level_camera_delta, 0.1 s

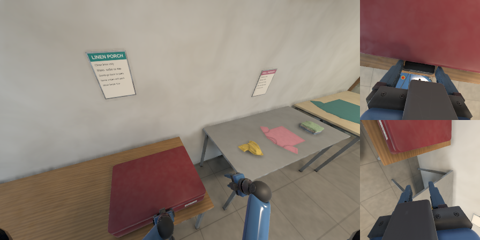R 283 701 332, -18 80 57, -24 -60 76, 45. L -97 883 217, -15 90 42, 94 0 34, 87. Base. Head 0 38. Camera 1016, 0 62 79, 100 0 0

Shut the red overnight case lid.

R500500500 L500500500500500500507 E499500
